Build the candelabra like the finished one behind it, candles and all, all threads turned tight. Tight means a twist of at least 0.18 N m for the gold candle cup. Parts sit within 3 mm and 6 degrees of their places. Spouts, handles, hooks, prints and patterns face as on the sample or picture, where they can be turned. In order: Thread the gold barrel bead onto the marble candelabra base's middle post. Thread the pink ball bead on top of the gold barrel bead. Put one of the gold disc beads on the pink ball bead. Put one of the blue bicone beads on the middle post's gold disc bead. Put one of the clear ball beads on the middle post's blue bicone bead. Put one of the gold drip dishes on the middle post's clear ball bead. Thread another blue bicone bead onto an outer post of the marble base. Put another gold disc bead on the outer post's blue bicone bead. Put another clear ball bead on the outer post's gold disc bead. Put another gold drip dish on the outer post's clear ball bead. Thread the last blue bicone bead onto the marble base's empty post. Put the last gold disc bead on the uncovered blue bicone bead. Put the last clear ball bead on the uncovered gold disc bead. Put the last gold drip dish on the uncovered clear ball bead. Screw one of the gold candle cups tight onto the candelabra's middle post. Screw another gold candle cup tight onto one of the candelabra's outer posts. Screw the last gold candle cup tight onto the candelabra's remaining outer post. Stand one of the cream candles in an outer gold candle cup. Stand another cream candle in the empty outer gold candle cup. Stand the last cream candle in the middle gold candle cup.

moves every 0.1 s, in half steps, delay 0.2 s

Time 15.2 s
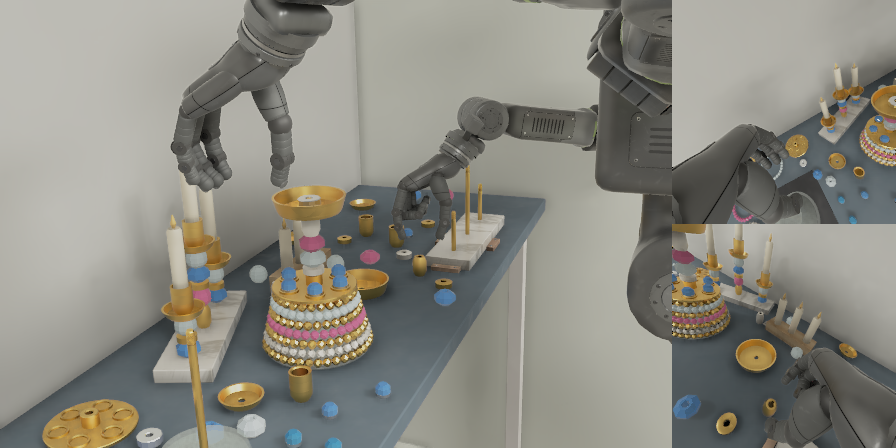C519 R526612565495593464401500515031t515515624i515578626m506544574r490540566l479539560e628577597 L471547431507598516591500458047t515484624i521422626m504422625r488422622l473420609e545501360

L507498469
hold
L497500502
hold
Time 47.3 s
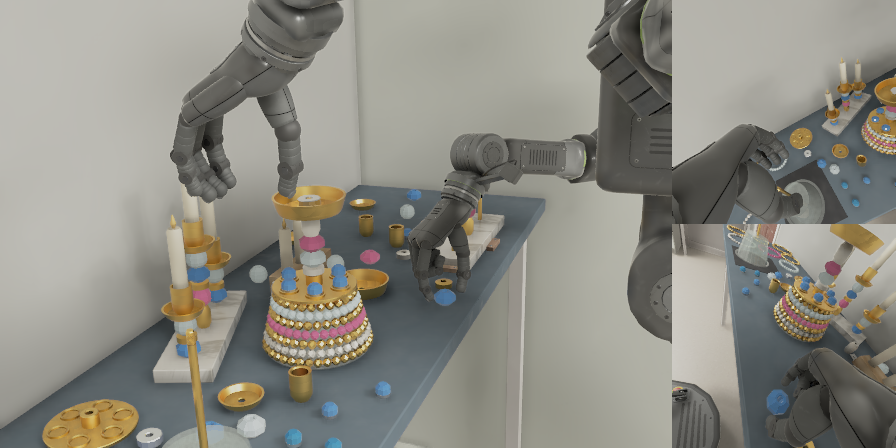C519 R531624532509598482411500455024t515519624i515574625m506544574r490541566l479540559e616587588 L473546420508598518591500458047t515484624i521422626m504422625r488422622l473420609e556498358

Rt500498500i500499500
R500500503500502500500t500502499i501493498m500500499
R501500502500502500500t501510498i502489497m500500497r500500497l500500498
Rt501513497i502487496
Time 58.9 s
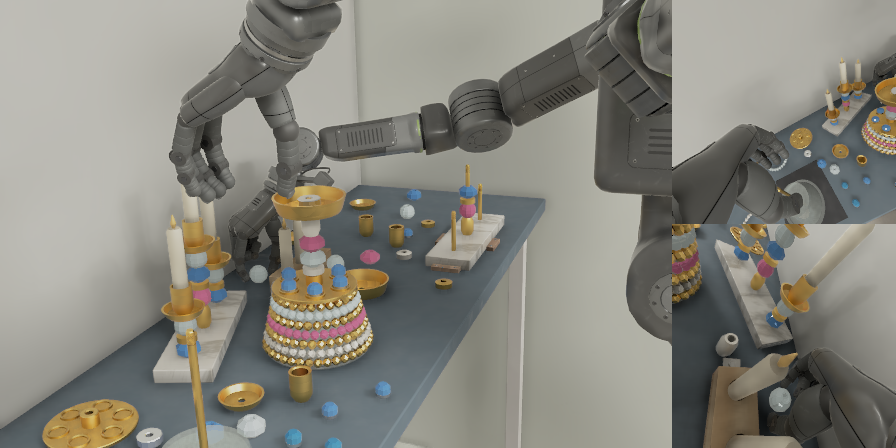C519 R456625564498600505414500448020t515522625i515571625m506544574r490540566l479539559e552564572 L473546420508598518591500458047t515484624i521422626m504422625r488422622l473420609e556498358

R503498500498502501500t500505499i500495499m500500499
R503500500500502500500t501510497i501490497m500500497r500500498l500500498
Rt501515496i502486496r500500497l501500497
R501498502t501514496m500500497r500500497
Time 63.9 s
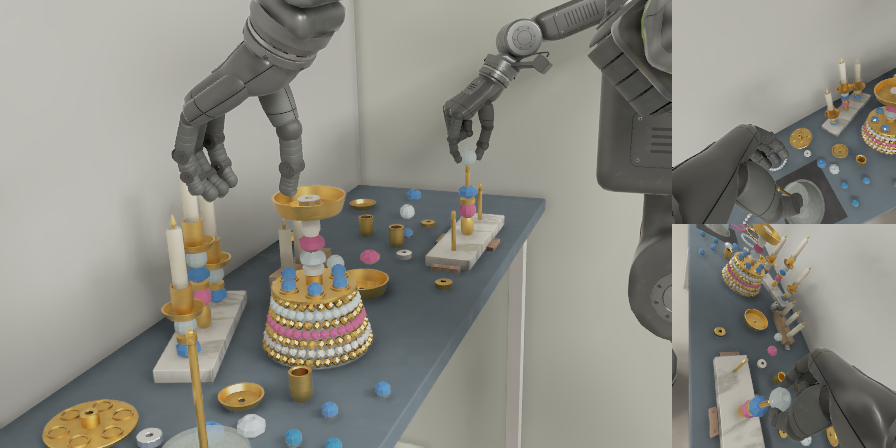C519 R551587597498600505407500464014t515527624i515567625m507545563r490543556l478542551e647514611 L474546420508598518591500458047t515484624i521422626m504422625r488422622l473420609e556498358

hold
hold
R498518501
R498536501
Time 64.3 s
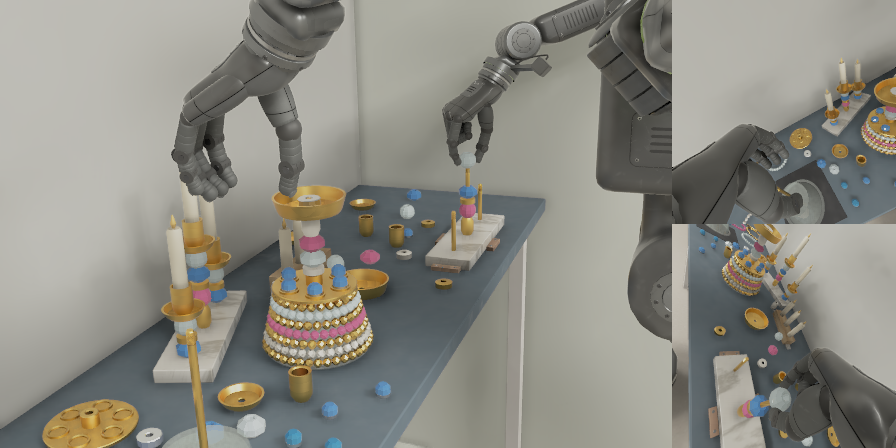C519 R551588597498600505407500464014t515527624i515567625m507545563r490543556l478542551e647514611 L474546420508598518591500458047t515484624i521422626m504422625r488422622l473420609e556498358

R498544501
R498538501
R498524501
hold
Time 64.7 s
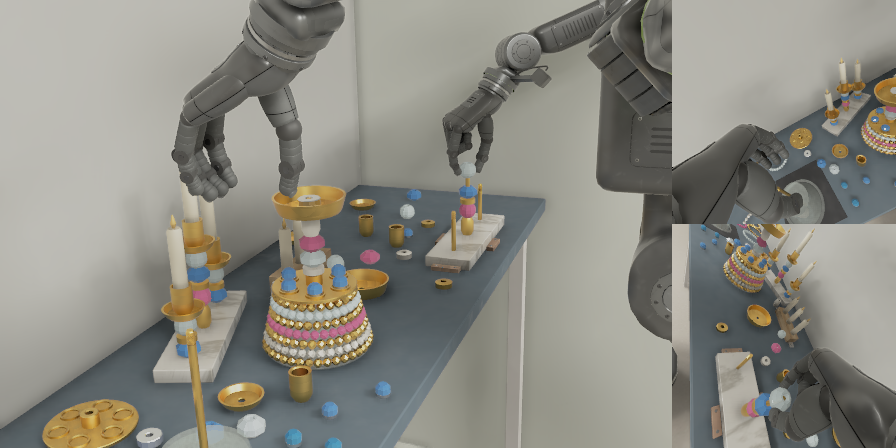C519 R551594597498600505407500464014t515527624i515567625m507545563r490543556l478542551e646518612 L474546420508598518591500458047t515484624i521422626m504422625r488422622l473420609e556498358

hold
hold
R498500501t501507499i501493499
Rt500499500i500499500
R498500501500502500500i500501500
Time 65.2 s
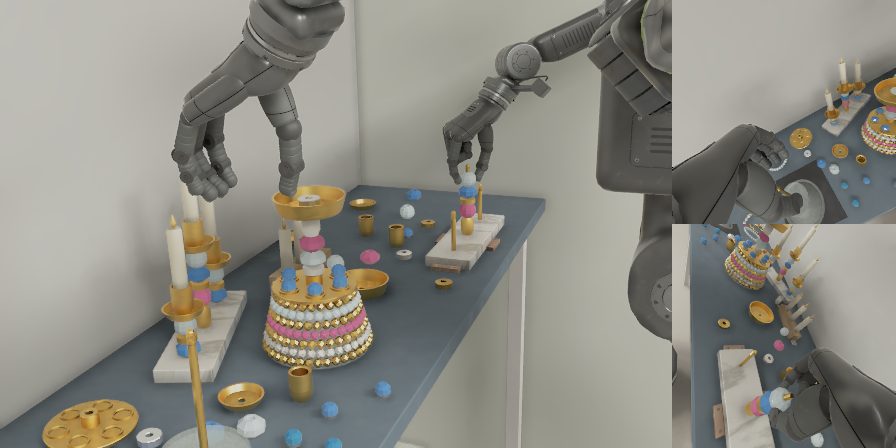C519 R551597597498600505407500465014t515527624i515567625m507545563r490543556l478542551e645519612 L474546420508598518591500458047t515484624i521422626m504422625r488422622l473420609e556498358

R498496501t500499500i500501500
R500478500t500499500i500502500
R500458500t500498500i500503500
R488450504499502498500t500491500i500509500m500499504r500499504l500498502
R473456511499510498500t500486500i500514500m500499506l501498503
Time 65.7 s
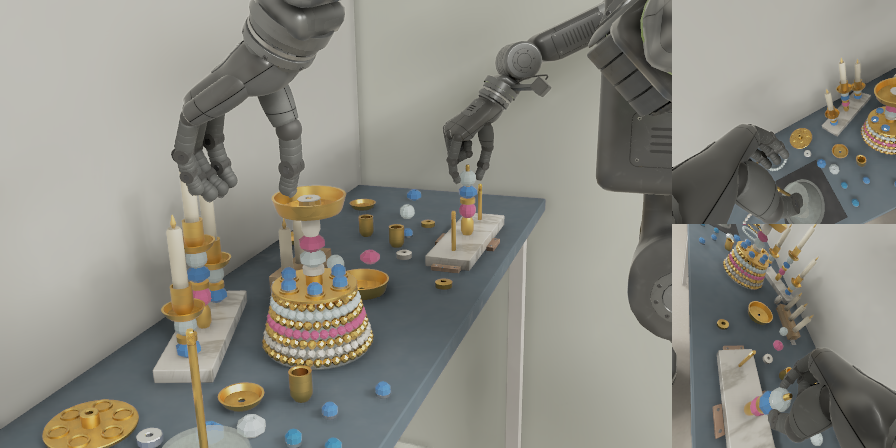C519 R551595597498600505406500465018t515525624i515569625m507545563r490543556l478542551e646518612 L474546420508598518591500458047t515484624i521422626m504422625r488422622l473420609e556498358

R453468518497522500500t500482500i500517500m500500506r500497504l501498506
R441476525497532500500t500484500i500515500m500500506r500499505
R437488523494536499500i500509500m500500505r500499505
R440498521494538499500r500500504l500500502
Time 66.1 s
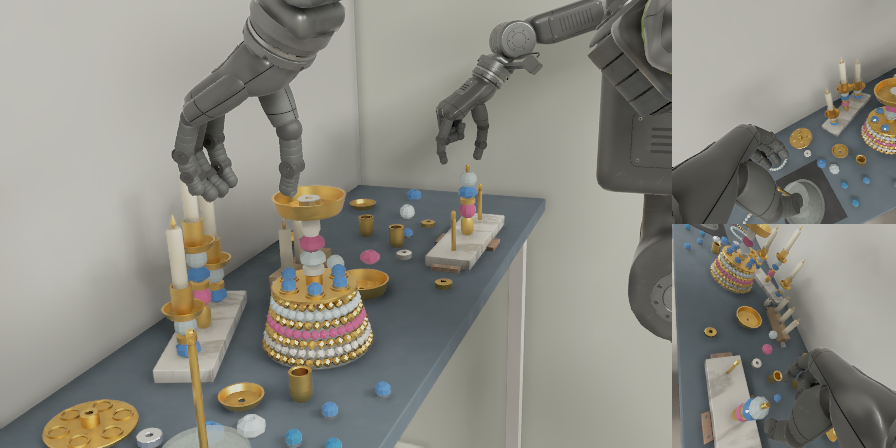C519 R547586599499600504404500472038t515511625i515584626m507544568r490541560l479540555e645520612 L474546420508598518591500458047t515484624i521422626m504422625r488422622l473420609e556498358

R442504517494538499500m500500502l500500502e450576504
R443508514494540499500
R446510512496540501500r500500501
R449514509496538501500
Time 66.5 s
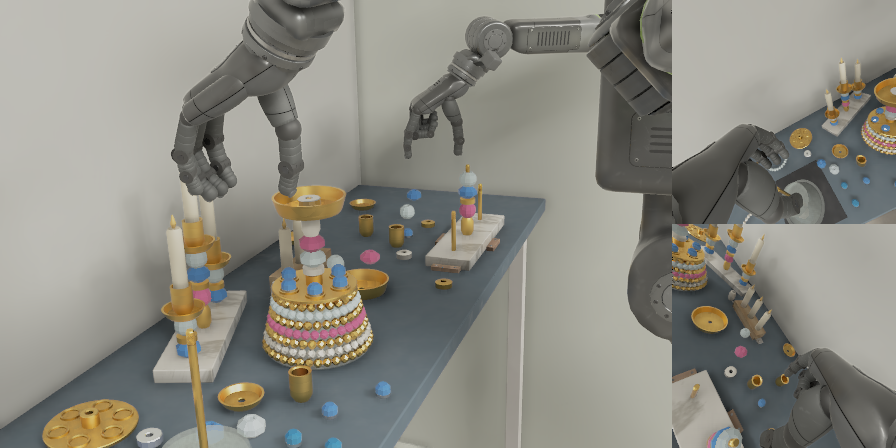C519 R535585603500600500400500499052t515501625i515593626m507544573r490540565l479539559e636539614 L474546420508598518591500458047t515484624i521422626m504422625r488422622l473420609e556498358

R448516508496538501500
R446518506494538502500
R445518507497538502500
R443522508497538502500
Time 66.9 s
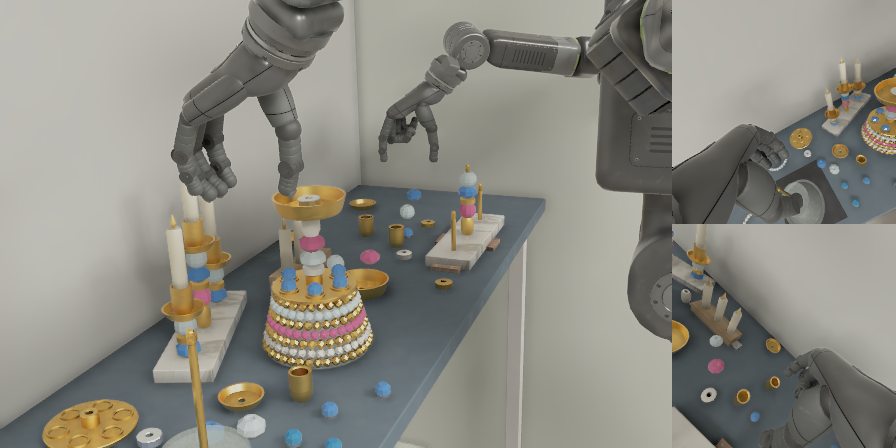C519 R524588605499600496404500527053t515501625i515593626m507544574r490540566l479539559e624551613 L474546420508598518591500458047t515484624i521422626m504422625r488422622l473420609e556498358

R441524508497538502500
R439524509497538502500
R437526511497538502500
R436526512498538504500
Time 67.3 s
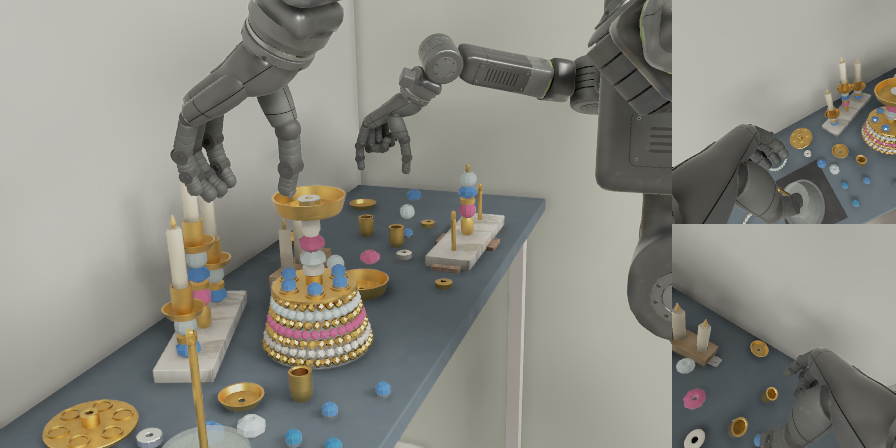C519 R512592607496600493415500552053t515501625i515593626m507544574r490540566l479539559e611561609 L473546420508598518591500458047t515484624i521422626m504422625r488422622l473420609e556498358

R436530512498538504500
R437532511498538504500
R440534511498538504500
R443536511498538504500
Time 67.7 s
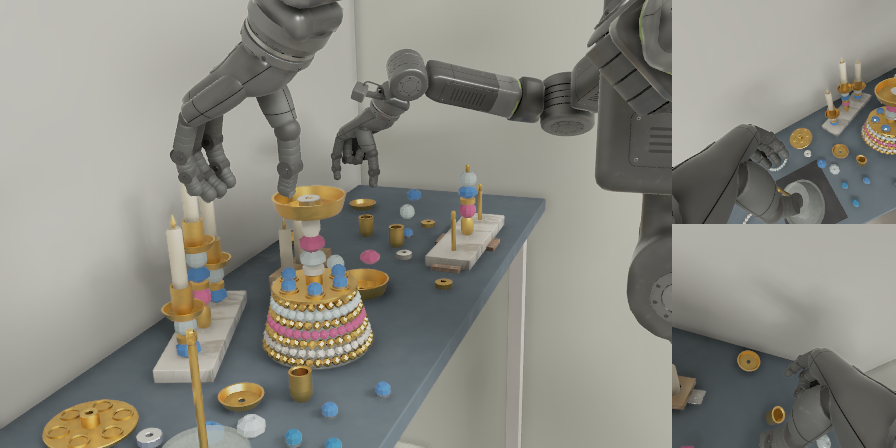C519 R498598609492599492432500574053t515501625i515593626m507544574r490540566l479539559e596568603 L473546420508598518591500458047t515484624i521422626m504422625r488422622l473420609e556498358

R445538510499540506500
R447540510499540506500
R452542510499538506500
R455544510499538506500
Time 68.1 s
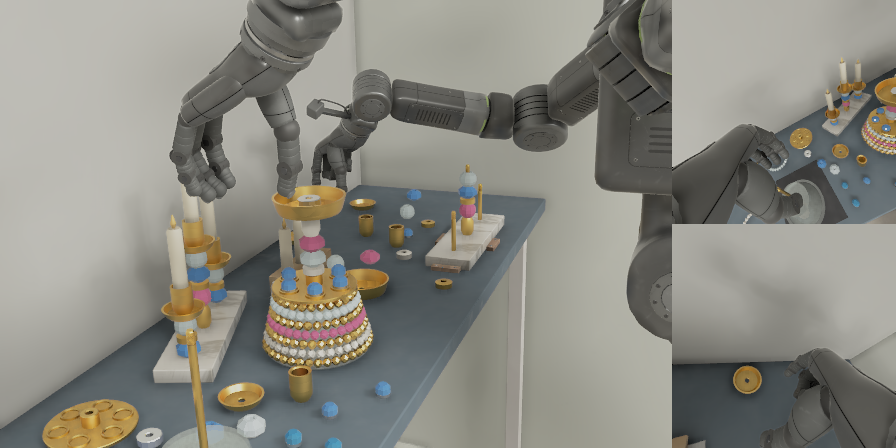C519 R486606611487599493455500589052t515501625i515593626m507544574r490540566l479539559e581572594 L473546420508598518591500458047t515484624i521422626m504422625r488422622l473420609e556498358

R458544507499536506500
R462542507499534506500
R472534506501528504500
R482524503500520503500
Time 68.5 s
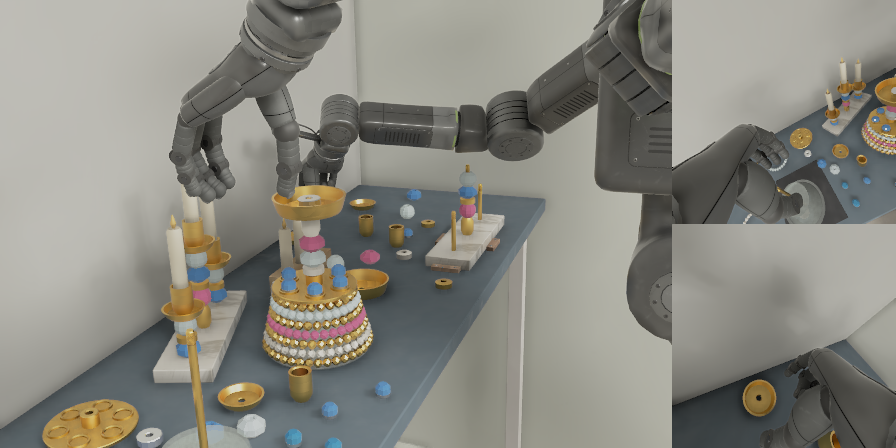C519 R475615612483598496481500598052t515501625i515593626m507544574r490540566l479539559e568572584 L473546420508598518591500458047t515484624i521422626m504422625r488422622l473420609e556498358

R494512502501510502500
hold
hold
hold
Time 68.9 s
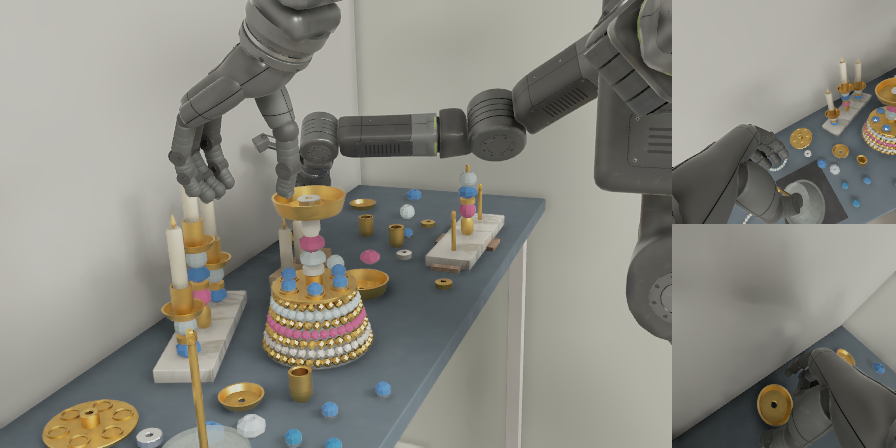C519 R471621613480598499496500600052t515501625i515593626m507544574r490540566l479539559e560570578 L473546420508598518591500458047t515484624i521422626m504422625r488422622l473420609e556498358

R501498502
hold
R501504502t500504500i500496500
R503512500498500501500
R503518500t500504500i500496500
